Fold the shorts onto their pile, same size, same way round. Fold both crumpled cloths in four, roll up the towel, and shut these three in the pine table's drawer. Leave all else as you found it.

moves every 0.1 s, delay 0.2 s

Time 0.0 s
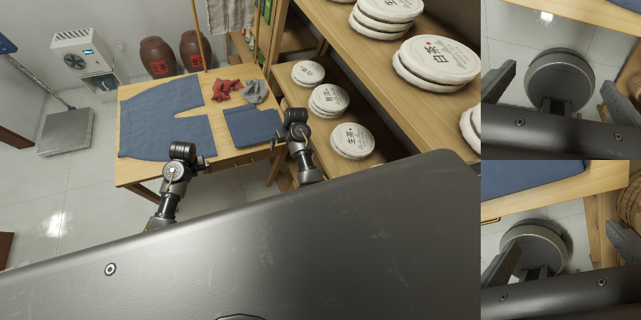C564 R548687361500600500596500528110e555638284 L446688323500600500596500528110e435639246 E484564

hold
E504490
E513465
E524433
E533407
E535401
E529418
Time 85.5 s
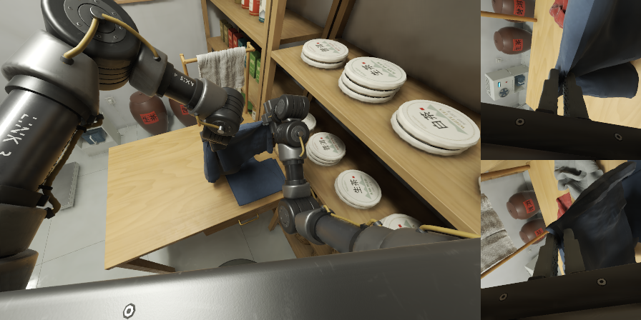C555 R520625389476577559529564429009e538628293 L468625368476577560528564429008e443528321 E494554

R499502525 L499502525e495513503
R500501525 L500501524e493515503
R500502525 L500502524
R499502525 L499502525
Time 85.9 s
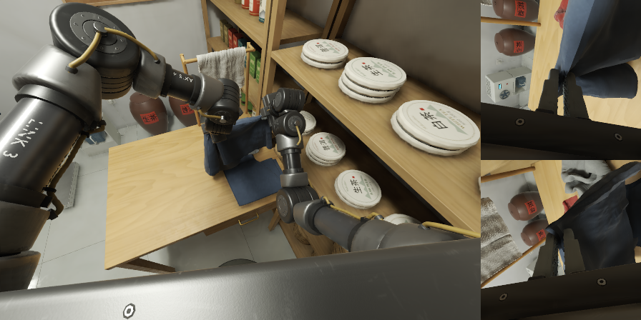C555 R519626399476577559529564429009e537623299 L467626378476577559528564429008e440532323 E494554

R498502525 L499502525e502512502
R499501524 L499501524500499500500e500516502
R499501522 L500501521
R500501518 L499501518
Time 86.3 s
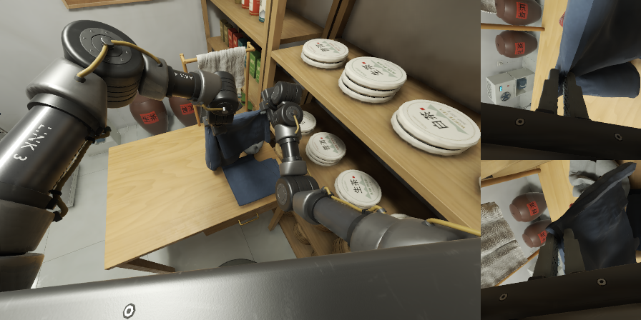C555 R519627409476577559529564429009e536618305 L467627388476577559528564428008e439538323 E494554

R500501513 L500501513
R500500508 L500500509
R500499504
R500499501
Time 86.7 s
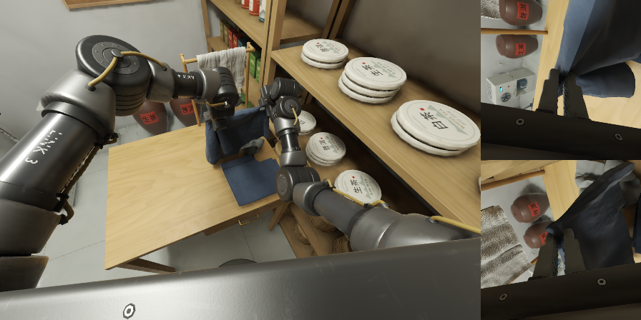C555 R519628415476577559529564429009e536613310 L467628394475577559529564429008e440542324 E494554

hold
hold
hold
hold
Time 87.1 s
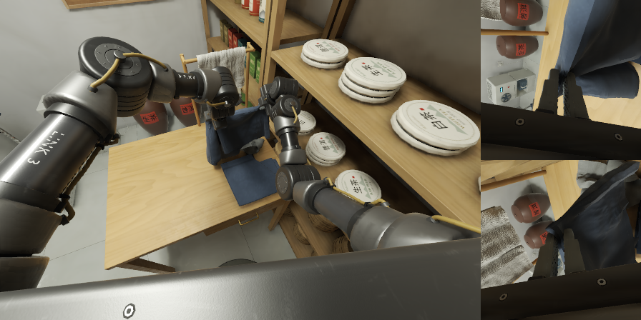C555 R519628416476577559529564429009e536612311 L467628395476577559529564429008e441543324 E494554

hold
hold
hold
hold
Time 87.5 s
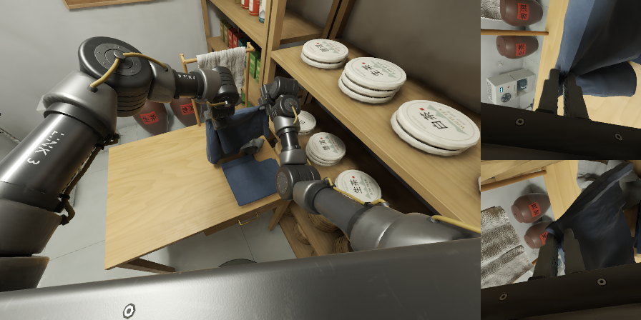C555 R518628416476577559529564429009e536612311 L467628395476577559529564429008e441543324 E494554

hold
hold
hold
hold
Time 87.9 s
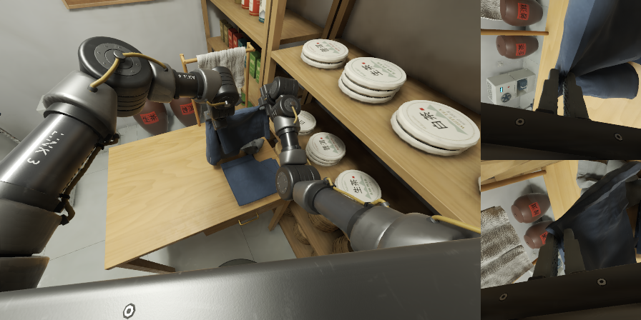C555 R519628416476577559529564429009e536612311 L467628395476577559529564429008e441543324 E494554

hold
hold
hold
hold
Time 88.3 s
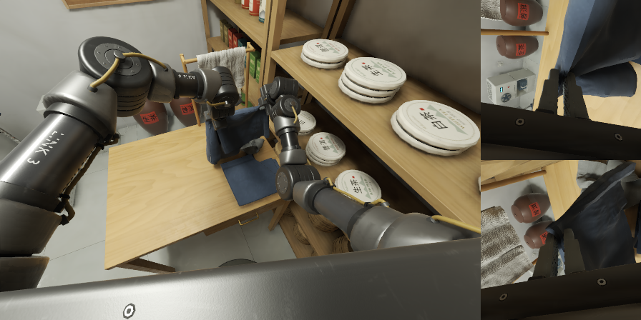C555 R518628416476577559529564429009e536612311 L467628395476577559529564429008e441543324 E494554

hold
hold
hold
hold
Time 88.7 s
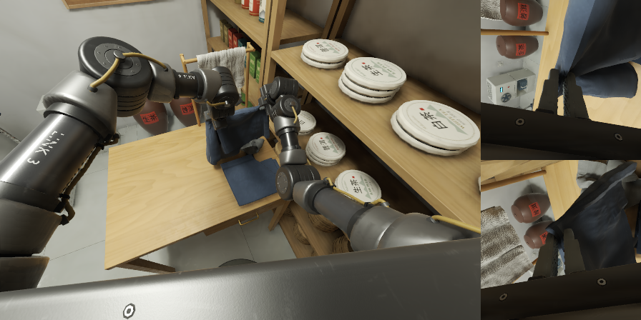C555 R518628416476577559529564429009e536612311 L467628395476577559529564429008e441543324 E494554

hold
hold
hold
hold
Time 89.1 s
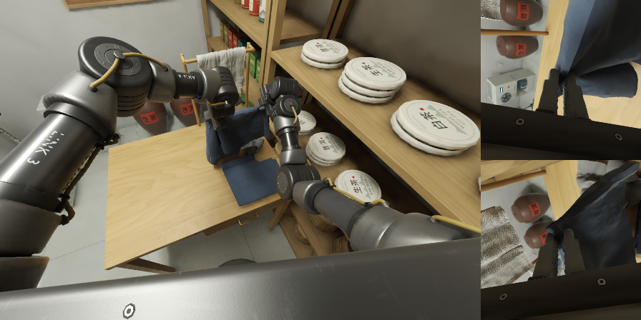C555 R518628416476577559529564429009e536612311 L467628395476577559529564429008e441543324 E494554

hold
hold
hold
hold
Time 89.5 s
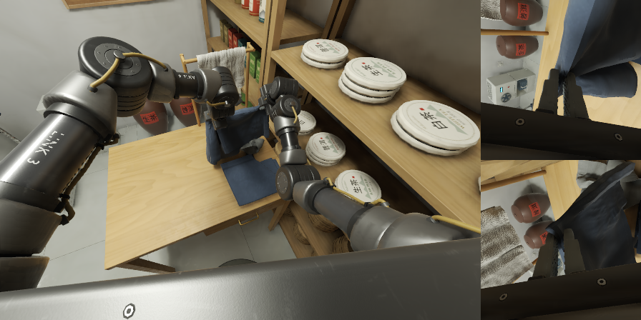C555 R518628416476577559529564429009e536612311 L467628395476577559529564429008e441543324 E494554

hold
hold
hold
hold
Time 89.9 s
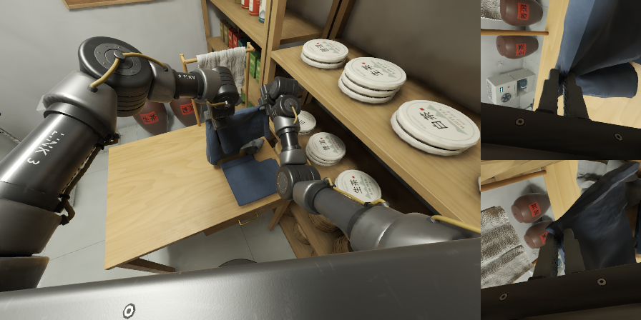C555 R518628416476577559529564429009e536612311 L467628395476577559529564429008e441543324 E494554

hold
hold
hold
hold
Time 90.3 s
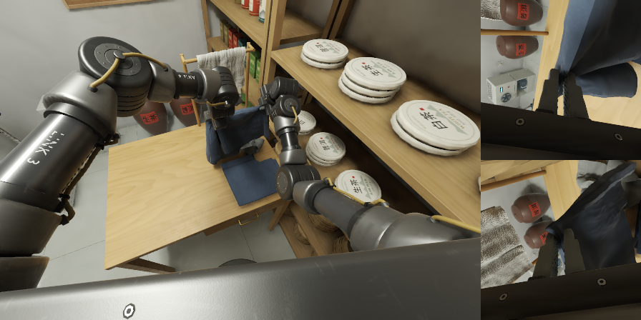C555 R518628416476577559529564429009e536612311 L467628395476577559529564429008e441543324 E494554

hold
hold
hold
hold
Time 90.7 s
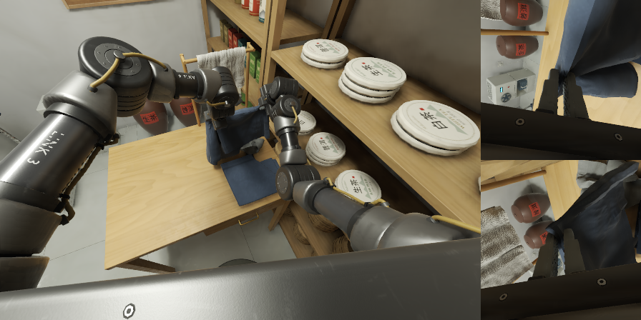C555 R518628416476577559529564429009e536612311 L467628395476577559529564429008e441543324 E494554

hold
hold
hold
Re508502501
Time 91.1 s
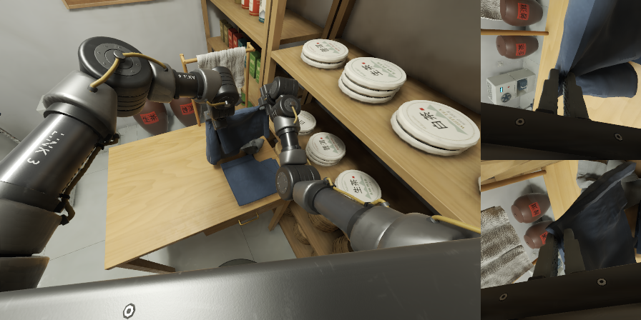C555 R518628416476577559529564429009e536612311 L467628395476577559529564429008e441543324 E494554

Re513503502
Re516503503
Re514501503
R501501500 L500500499
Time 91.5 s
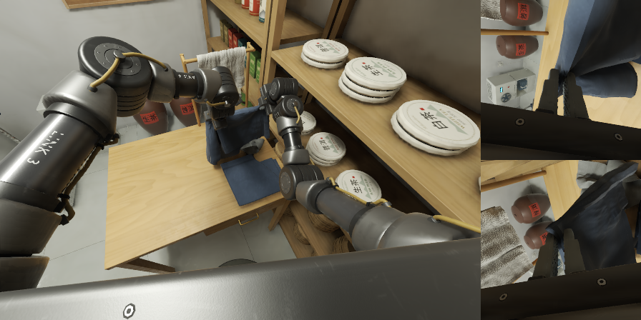C555 R519627416476577559529564429009e539613311 L467628395476577559529564429008e441543324 E494554

R500503499e507501501 L500503499
R500507498e504503498 L500507498
R501511496e504506495 L501511497
R502515495500499500500e503508492 L502514495e497514501
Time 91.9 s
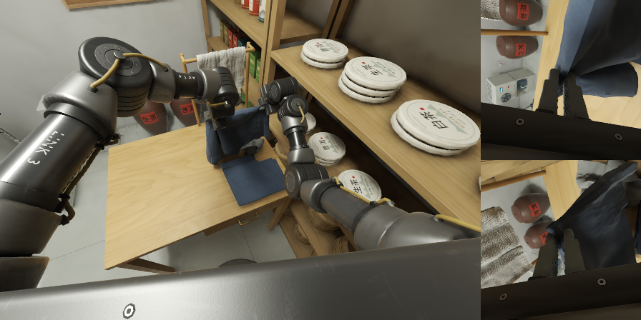C555 R518628416476577559529564429009e542613312 L467628395476577559529564429008e441543324 E494554

R504519493 L503518493501500500500e497519502
R504520492 L503520491e497519502
R504520490501500501500 L503519490
R504519490 L504518489
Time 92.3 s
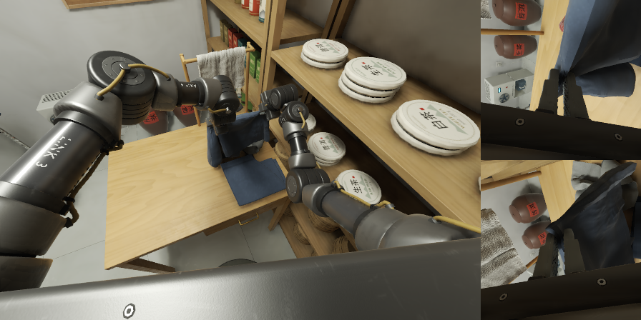C555 R519635414476577559529564429009e544616310 L468634393476577559529564429008e440548324 E494554

R504518488 L505517489501500500500
R505517488501500500500 L505517488
R505517487 L505517487501500501500
R506517486501500500500 L505516486501500501500e500517499
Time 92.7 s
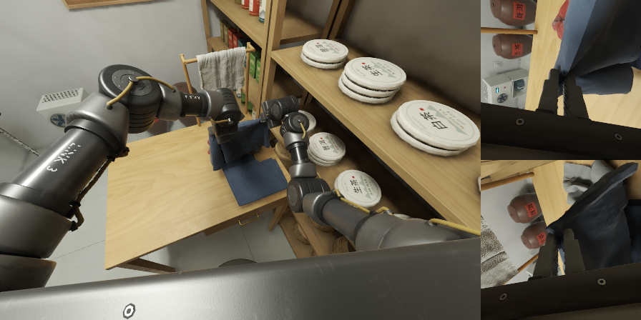C555 R521642410475576560529565430009e545621305 L469642389476576560529565430008e441554324 E494554

R506516485501500501500 L506516484e501520498
R507515483502500501500 L507516483501500500500
R506515482 L507515482502500500500
R507514481 L508514481
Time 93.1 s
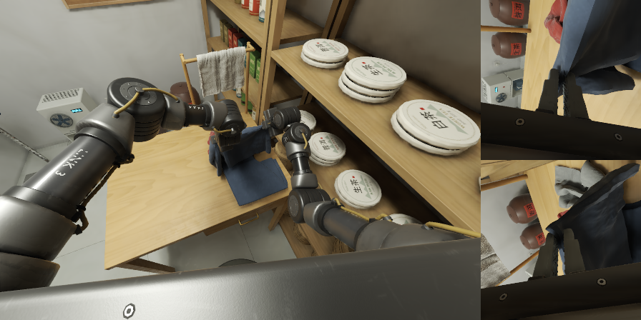C555 R523648405474575561528566431009e546626299 L471648384475575561529566430008e442560324 E494554

R508513481501500500500 L508513480501500501500
R508512481 L508511481501500501500
R507510483501500500500 L507510483
R506508486 L505508485
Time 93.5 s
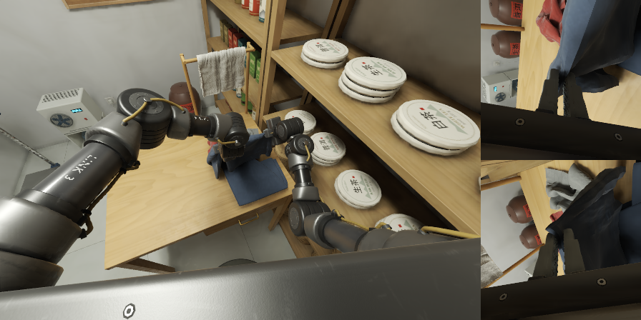C555 R526653398474574562528567432009e546631291 L474653377475574562528567432008e443565323 E494554

R504505490501500501500 L504505489
R503503493 L503503493
hold
L500500499501500500500
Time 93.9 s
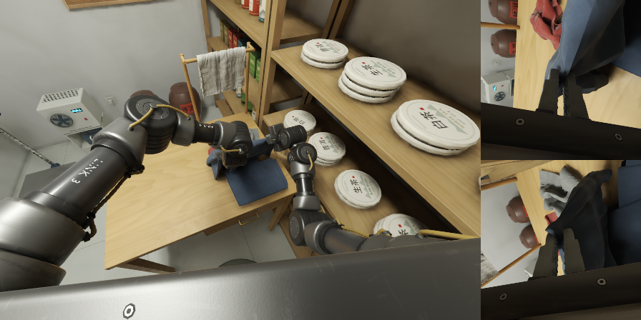C555 R528656393473573563528569433009e546635284 L476656372474573563528568432008e446568322 E494554

hold
hold
hold
hold
